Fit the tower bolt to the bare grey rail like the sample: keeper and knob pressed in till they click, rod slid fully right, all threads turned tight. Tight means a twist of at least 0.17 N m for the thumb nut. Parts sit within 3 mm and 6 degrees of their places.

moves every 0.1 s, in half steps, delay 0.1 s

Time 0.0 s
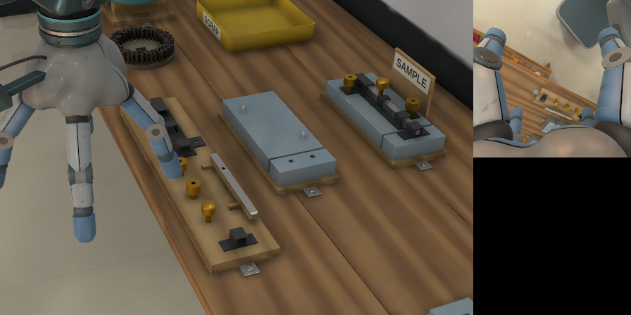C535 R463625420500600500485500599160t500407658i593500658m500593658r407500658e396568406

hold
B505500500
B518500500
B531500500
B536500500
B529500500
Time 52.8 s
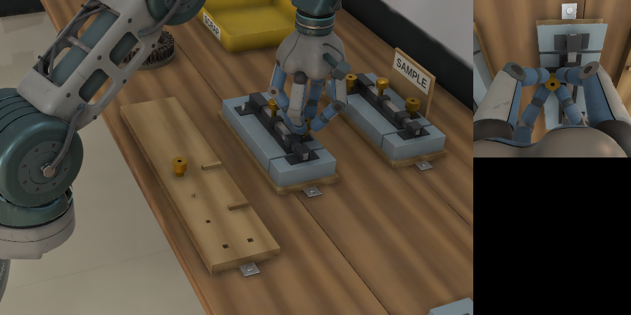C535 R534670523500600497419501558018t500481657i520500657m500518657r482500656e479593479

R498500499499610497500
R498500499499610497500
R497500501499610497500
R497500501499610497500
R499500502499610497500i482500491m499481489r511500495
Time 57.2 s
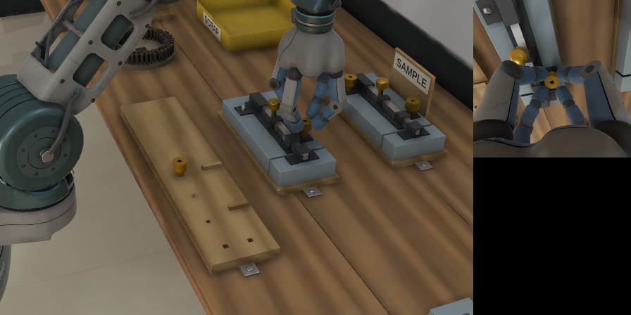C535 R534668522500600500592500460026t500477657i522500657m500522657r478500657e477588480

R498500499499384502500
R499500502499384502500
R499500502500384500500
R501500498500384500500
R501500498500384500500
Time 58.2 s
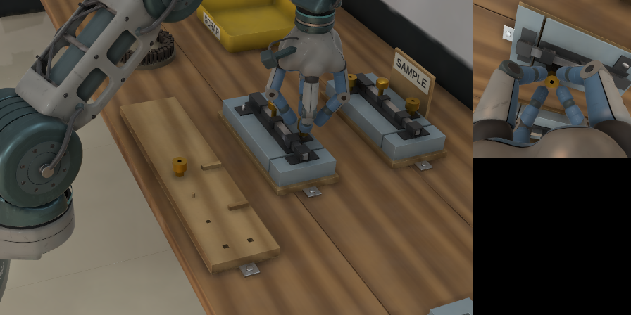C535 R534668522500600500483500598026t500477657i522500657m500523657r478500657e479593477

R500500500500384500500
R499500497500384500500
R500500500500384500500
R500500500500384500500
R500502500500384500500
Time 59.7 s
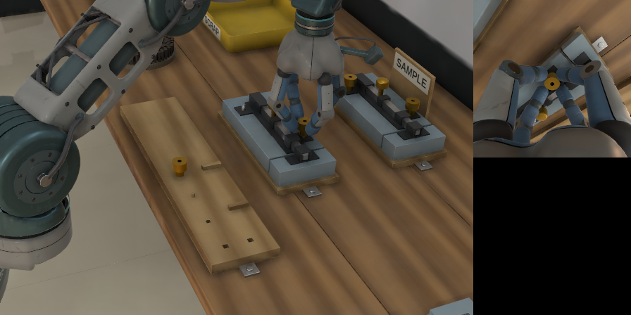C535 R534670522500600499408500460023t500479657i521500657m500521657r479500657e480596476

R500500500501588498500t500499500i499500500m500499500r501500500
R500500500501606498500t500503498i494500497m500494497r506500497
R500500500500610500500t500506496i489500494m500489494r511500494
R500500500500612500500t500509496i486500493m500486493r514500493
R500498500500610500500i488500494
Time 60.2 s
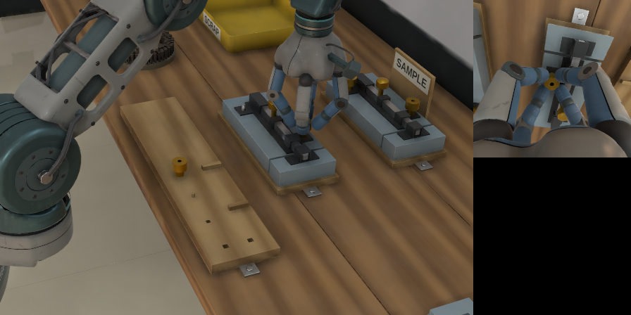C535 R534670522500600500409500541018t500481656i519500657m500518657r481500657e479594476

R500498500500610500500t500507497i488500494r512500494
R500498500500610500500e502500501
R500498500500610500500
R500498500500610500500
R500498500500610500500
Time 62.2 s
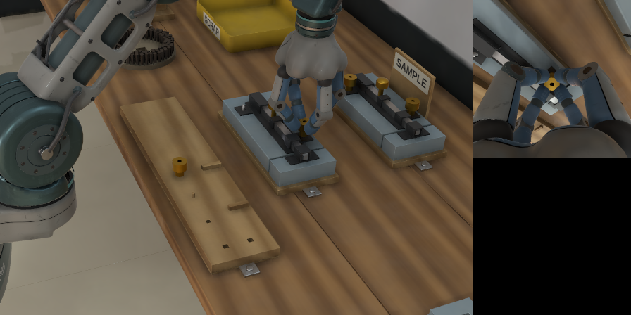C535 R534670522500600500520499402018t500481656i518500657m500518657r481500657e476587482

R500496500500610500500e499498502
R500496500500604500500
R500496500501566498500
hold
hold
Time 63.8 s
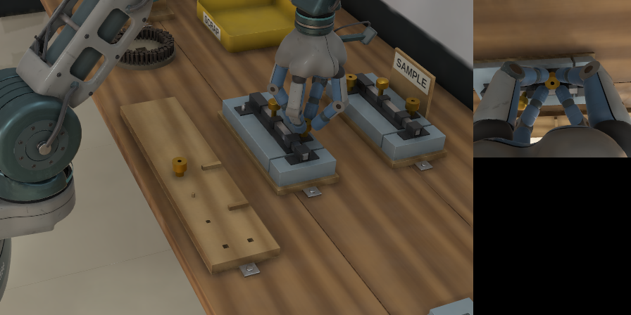C535 R534668522500600500474500403021t500480656i520500657m500521657r479500657e476587482

R500500500500384500500t500499500i501500500m500501500r499500500
R501500498500384500500t500498500m500502500
R500500500500384500500t500498501i502500501
R500500500500384500500t500498501
R500500500500382500500r499500501
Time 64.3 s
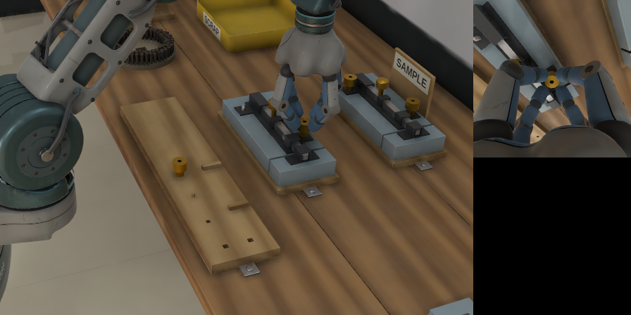C535 R534668522500600500573500432025t500478657i522500657m500522657r478500657e477588480

R501498498500382500500
R500500500500384500500
R500500500500384500500e507512490
R500500500500384500500
R499500497500384500500
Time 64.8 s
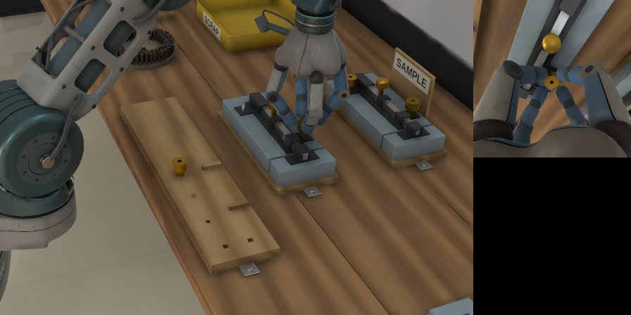C535 R534668522500600501595500532026t500478657i522500658m500523657r477500658e478590478

R499500502498384499500
R499500502498384499500
R500500500500384500500
R501500498500384500500
R500500500500382500500
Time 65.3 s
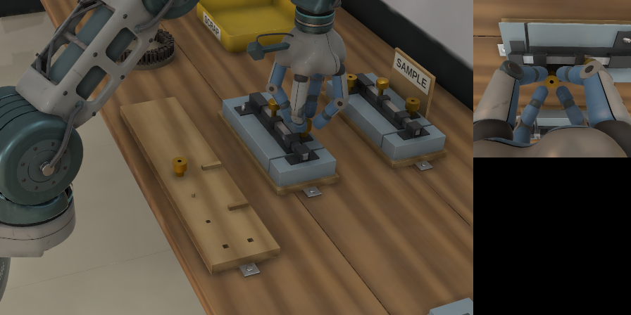C535 R534668522500600500516500599026t500478657i522500658m500523657r477500658e479592477

R500500500500384500500
R500500500500384500500e503510495
R500500500500384500500
R500498500500384500500
R500500500500384500500
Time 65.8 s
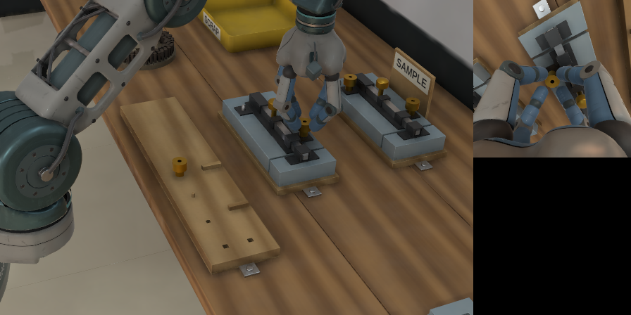C535 R534668522500600500421499561026t500478657i522500658m500523657r477500658e480594476

R500502500501382498500
R500504500501382498500
R500504500500402500500
R500506500500436500500
R500506500500468500500
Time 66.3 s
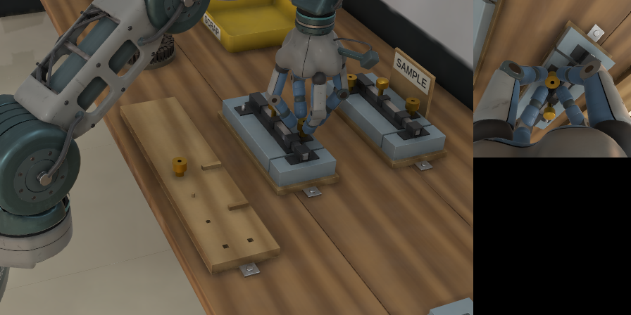C535 R534669522500600500405500468026t500478657i522500658m500523657r477500658e480595475

R498502499500488500500
hold
hold
hold
R500500500500502500500t500505500i495500500m500496500r506500500
R500500500500512500500
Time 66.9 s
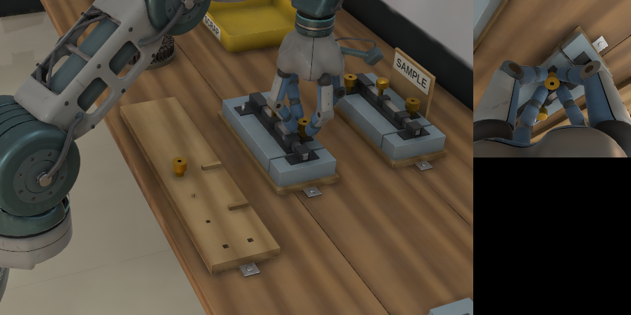C535 R534670522500600500409500459026t500478657i522500658m500523657r477500658e480595475

R500500500500548500500t500505500i495500500m500496500e499504497
R500500500500588500500t500501499i497500498m500499499r503500498
R501500498500606500500t500504498i492500496m500494497r508500496
R500500500500610500500t500507496i487500493m500489494r513500493
R500500500500610500500t500509496i486500493m500487494r514500493
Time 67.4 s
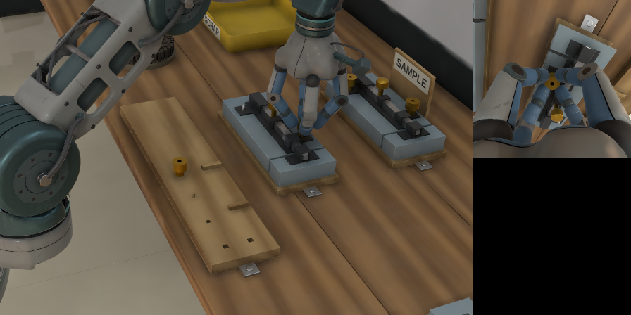C535 R534670522500600500402500522019t500481657i519500657m500519657r482500658e480594475

R500498500500610500500t500508496m500488494
R500498500500610500500e498498499
R500498500500610500500
R500498500500610500500
R500498500499612502500
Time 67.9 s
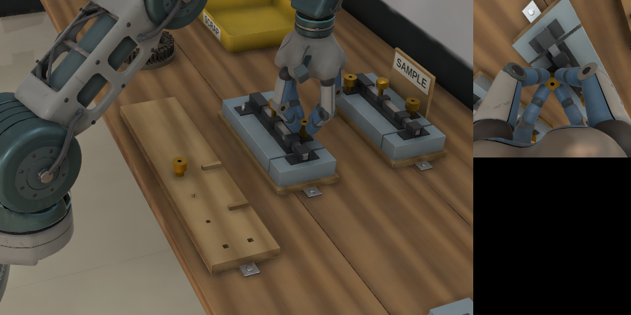C535 R534670522500600500468500595017t500482657i518500657m500518656r482500657e479593476

R500498500500612500500
R500498500500610500500
R500498500500610500500
R500498500500610500500
R500498500500610500500
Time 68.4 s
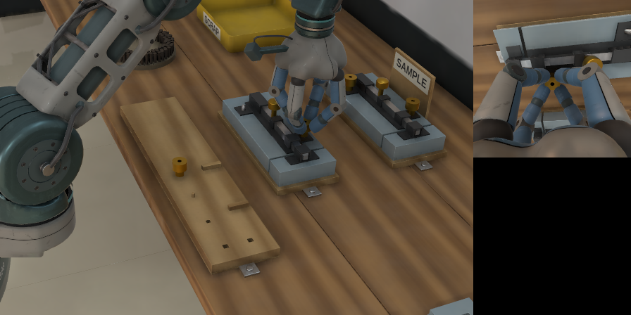C535 R534670522500600500564500577017t500482657i518500657m500518656r482500657e479591478

R500498500500610500500
R500498500500610500500
R500498500501610498500e498496499
R500498500501610498500
R500498500500610500500
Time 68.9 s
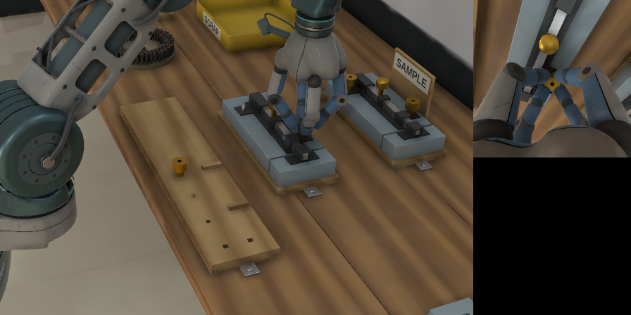C535 R534670522500600500599500485017t500482657i518500657m500518656r482500657e478589479

R500498500500610500500
R500498500500610500500
R500498500501610498500
R500498500500610500500
R500496500500610500500
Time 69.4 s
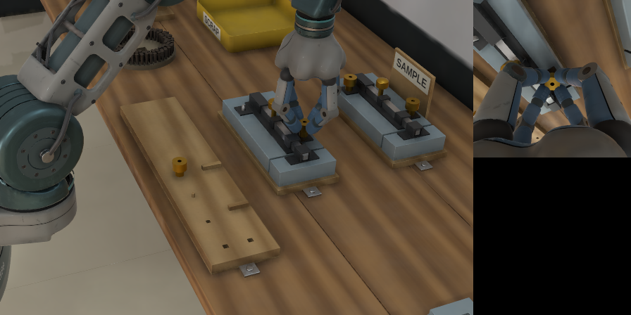C535 R534670522500600500539500408017t500482657i518500657m500518656r482500657e477588481

R500498500500610500500
R500498500501610498500
R500496500500604500500
R500496500500566500500
hold
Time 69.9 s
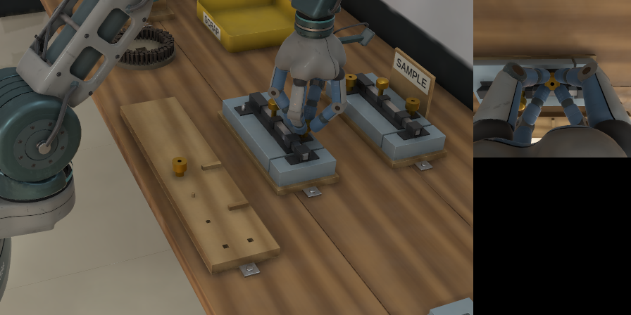C535 R534670522500600500447500415017t500482657i518500657m500518656r482500657e476586483

hold
Rm501489495
R500496500500500500500
hold
Rt500504499i493500497m500494498r507500497
Rt500499500i501500500m500500499r501500500
Rt500498500i502500500m500502500r498500500
Rt500497500i503500500m500503500r497500500
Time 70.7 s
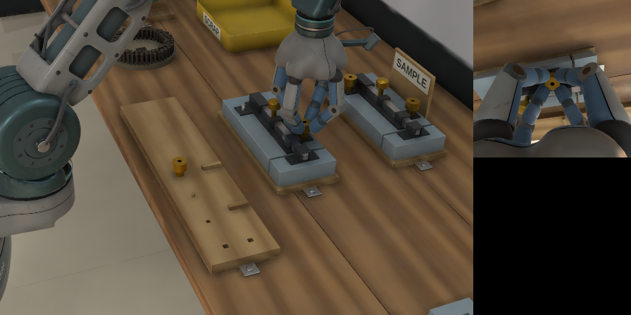C535 R534670522500600500443500418020t500481657i520500658m500520657r481500658e476586483

hold
Rt500499500
R500498500500474500500t500499500m500499500r498500500
R498494499500428500500m500500501
R499492497500396500500t500499500i501500500e505504486
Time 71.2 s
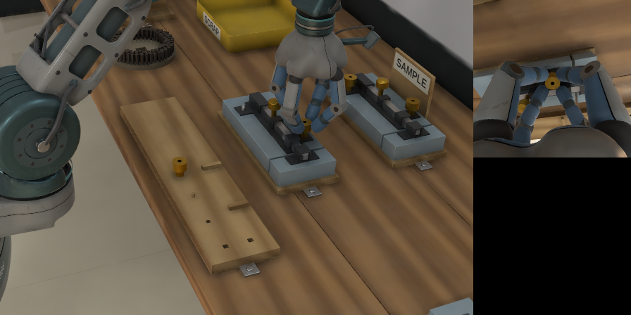C535 R534669523500600500456500410024t500479657i522500657m500522657r478500658e476586483

R501494498500386500500m500501500e506508485
R501500498500384500500t500499500
R500500500500382500500
R500500500500382500500
R500500500500384500500
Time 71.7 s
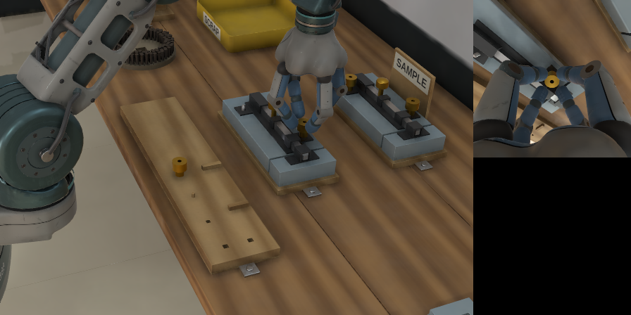C535 R534668522500600500557500418026t500477657i523500657m500522657r477500658e477588480

R500500500500384500500
R500500500500384500500
R501500498500384500500
R500500500500384500500
R500500500500384500500
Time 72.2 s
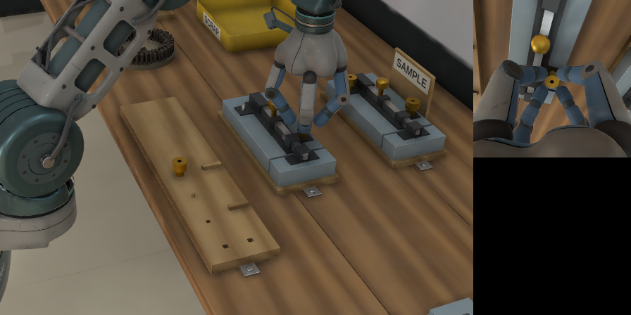C535 R534668522500600500599500511026t500477657i523500657m500522657r477500658e478589479

R500500500500384500500
R500500500500384500500
R500500500498384499500e503512492
R500500500498382499500
R498498499500382500500
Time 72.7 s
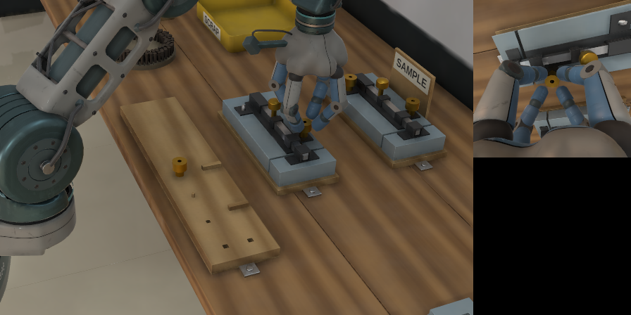C535 R534668522501600500537500593026t500477657i523500657m500522657r477500658e479592477

R499500502500384500500
R500500500500384500500
R501500498500384500500
R500500500500384500500
R500500500498384499500
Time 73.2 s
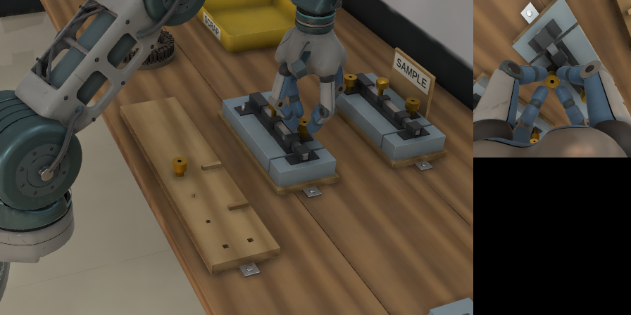C535 R534668522500600500435500576026t500477657i523500657m500522657r477500658e480593476

R500500500498384499500
R500500500500384500500e502512494
R500502500500384500500
R500506500500402500500
R499506502500434500500
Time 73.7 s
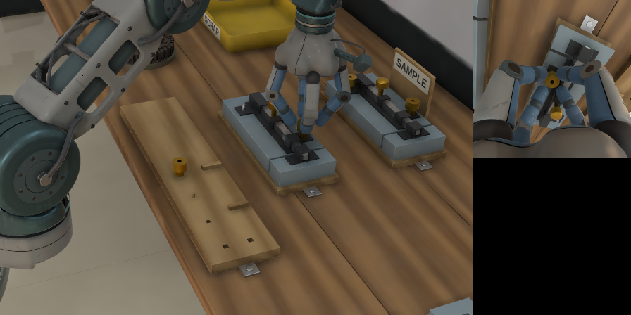C535 R534669522500600500402500481026t500477657i523500657m500522657r477500658e480596475

R500504500500466500500
R501502498501488498500
hold
hold
hold
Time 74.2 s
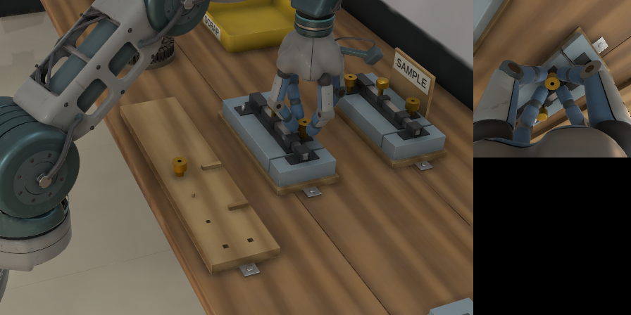C535 R534670522501600500409501459026t500477657i523500657m500522657r477500658e480596475

R500500500500502500500t500504500i495500500m500496500r506500500
R498500499500512500500
R497500501500548500500t500504500i495500500m500496500
R500500500500588500500t500500499i498500499m500499499r503500498
R500500500500606500500t500504498i493500496m500495497r507500496
